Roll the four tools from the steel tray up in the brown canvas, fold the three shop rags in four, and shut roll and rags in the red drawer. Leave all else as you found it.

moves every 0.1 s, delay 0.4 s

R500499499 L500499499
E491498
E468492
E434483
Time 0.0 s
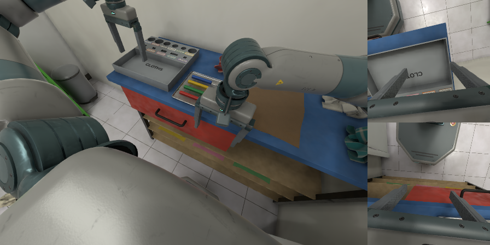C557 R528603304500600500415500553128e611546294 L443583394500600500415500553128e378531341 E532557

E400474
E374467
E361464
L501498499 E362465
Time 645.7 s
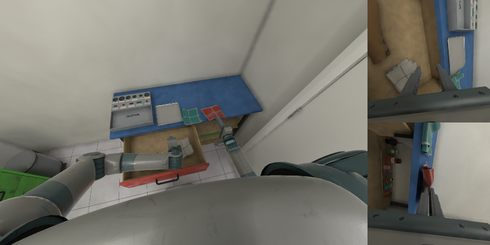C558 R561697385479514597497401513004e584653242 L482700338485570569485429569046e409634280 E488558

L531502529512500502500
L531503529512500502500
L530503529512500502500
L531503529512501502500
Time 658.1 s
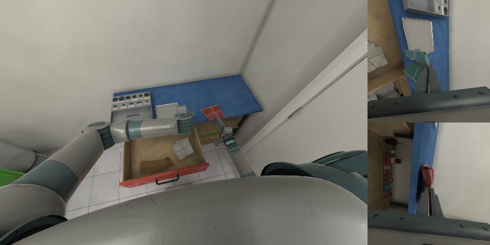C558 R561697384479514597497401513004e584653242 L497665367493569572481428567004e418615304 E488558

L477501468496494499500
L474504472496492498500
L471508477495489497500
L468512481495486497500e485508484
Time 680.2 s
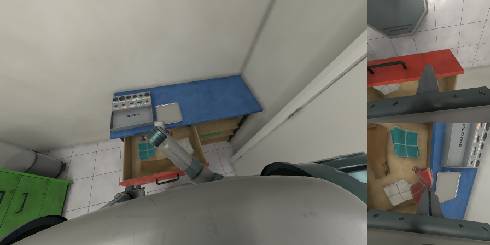C558 R468682346494584553490446584004e538653262 L435713269492594534402500479000e375628198 E488558

R488530502e497498510 L501505499502500501500
R489529502e498498510 L501505499502500501500
R492525504500499501500e497499505 L500505499
R495522507502499501500 L501506500502500500500
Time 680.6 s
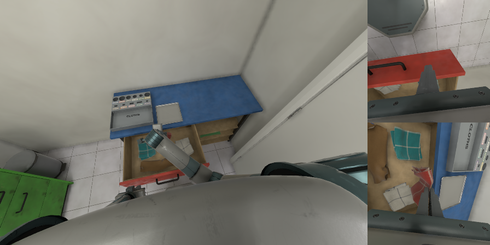C558 R464691346494585552490447584004e537653264 L435715269492593536402500479000e375629197 E488558

R498519509503500501500 L501506501
R499518509504500501500 L501505501502500500500
R499517510505500501500 L500505501502500501500
R499517510505500501500 L500505500502500501500
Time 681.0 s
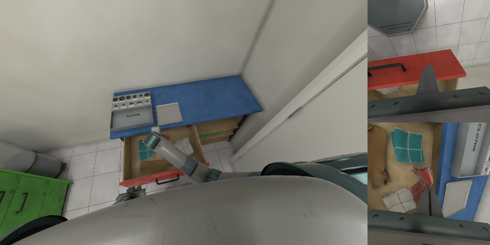C558 R461700348494585552490448585004e536652267 L435717269491592538402500479000e376629196 E488558

R499517510505500501500 L500505500
R500517509505500501500 L501505500502500500500
R500516509505500501500
R500514509506500501500 L501502500
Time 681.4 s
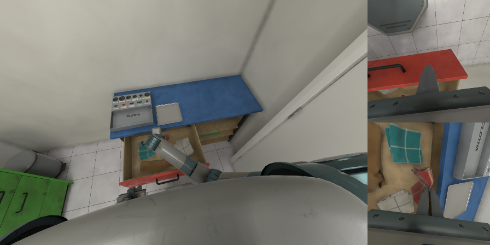C558 R460706351493583555490444582004e536652267 L435719269491591539402500479000e377630195 E488558

R499512509506500501500
R499512509506499501500
R499511509506499501500
R499511509507500501500e500499505
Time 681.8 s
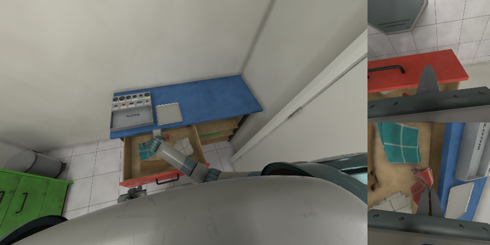C558 R460712354493580560491440579004e536652267 L435720270491591541402500479000e378630194 E488558

R500511509507500501500
R500511508507500501500
R500512507506500501500e498498506
R499512505505500501500e499498508
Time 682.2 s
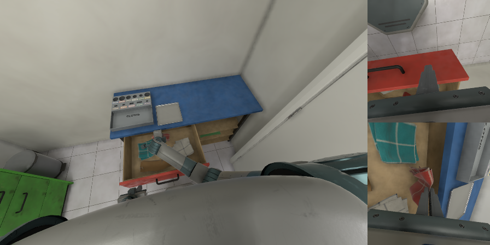C558 R459716357492576565491435575004e535652268 L435721270491591541402500479000e378630194 E488558

R500512504505500501500e498498508
R500512503504500501500
R501509502503500501500
hold
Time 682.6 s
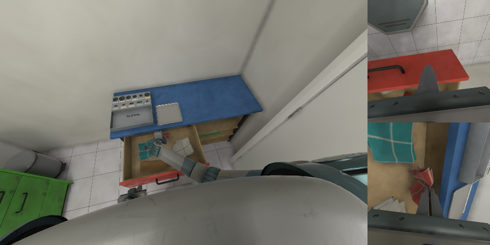C558 R459720360492571570491429570004e535652269 L435721270491591541402500479000e378630194 E488558

hold
hold
hold
hold
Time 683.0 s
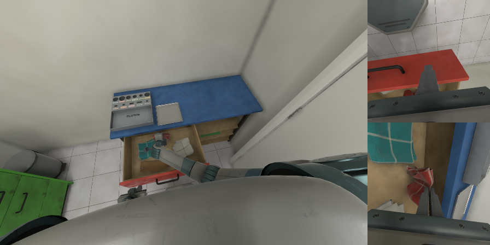C558 R459723361491568573492426567004e535651271 L435721270491591541402500479000e378630194 E488558

R502500495
R502501491
R503502487499500499500
R503502485
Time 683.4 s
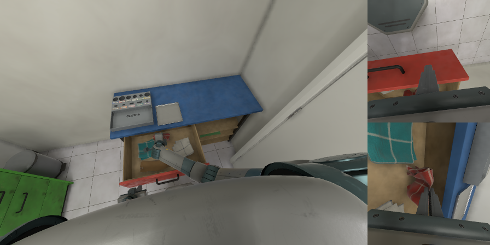C558 R459724361491567573492426567004e535651271 L435721270491591541402500479000e378630194 E488558

R504503484
R503503484498500500500
R504505485496501500500
R503508485493501499500
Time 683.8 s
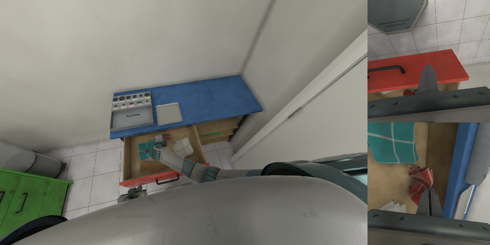C558 R459724358491568573492426567004e535652270 L435721270491591541402500479000e378630194 E488558

R503510485492500499500
R503510485491500499500
R503511485490500499500
R503510485490500499500e500500502
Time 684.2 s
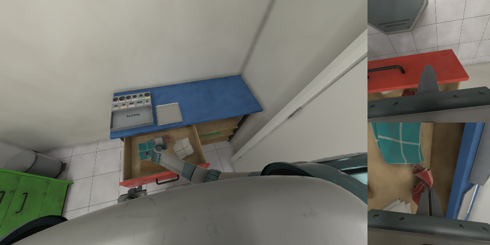C558 R460726354492570571492428569004e536652267 L435721270491591541402500479000e378630194 E488558

R502507489
hold
R501501497498500500500
hold
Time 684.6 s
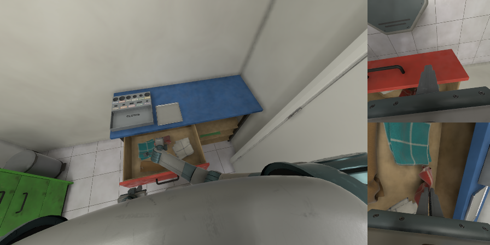C558 R461729349493576564491435576004e536653265 L435721270491591541402500479000e378630194 E488558

hold
hold
R501499499
hold
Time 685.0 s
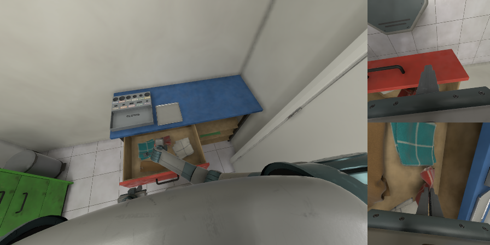C558 R461731347493579560490439579004e536652266 L435720270491591541402500479000e378630194 E488558

hold
Re502499505
Re505499512
Re508498517
R501501498499500500500e508498517
R503504494496500500500e504499510
R502507489492500500500e499499502
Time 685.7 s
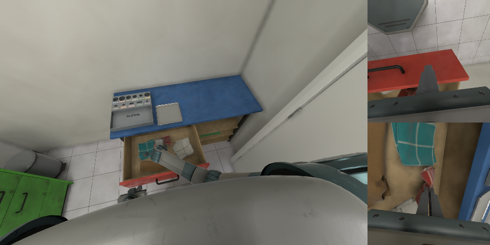C558 R461731347493579560490439579004e536653266 L435721270491591541402500479000e378630194 E488558

R503509485490500499500e497500498
R503510483489500499500e496500499
R503511482489500499500
R503511483488500499500
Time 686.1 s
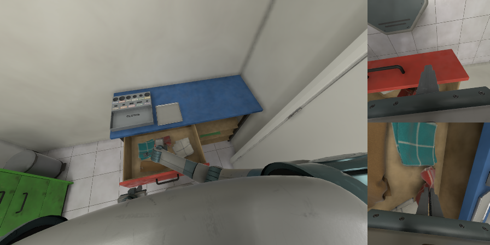C558 R461731346493580559490441580004e538652270 L435721270491591541402500479000e378630194 E488558

R503512485488500499500
R503512486488500499500
R502513487489500499500
R502513488489500499500
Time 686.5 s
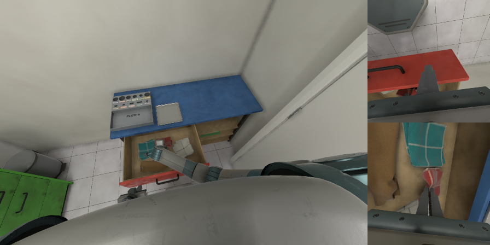C558 R462735342494587550490450586004e538652270 L435721270491591541402500479000e378630194 E488558

R502513488489500499500e494496511
R502513489489500499500e496495515
R502512490491500499500e497495517
R502512492492500499500e497495516
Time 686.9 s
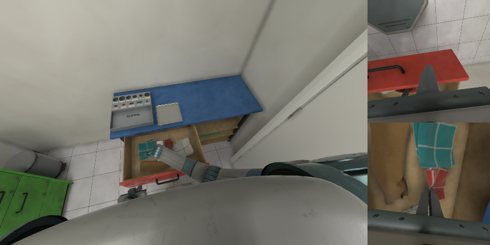C558 R462739337495592539489461592004e536652271 L435721270491591541402500479000e378630194 E488558

R502512493493500499500e496495516
R502511494493500500500e496495514
R502508495e497496510
hold
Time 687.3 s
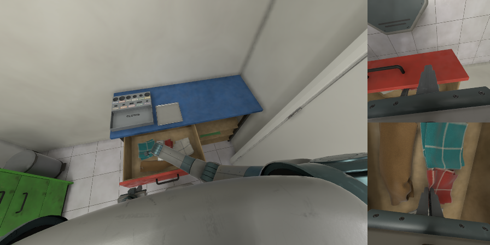C558 R463743334496596529489471595004e534650274 L435721270491591541402500479000e378630194 E488558

R502501499499500500500
R501500499
hold
hold
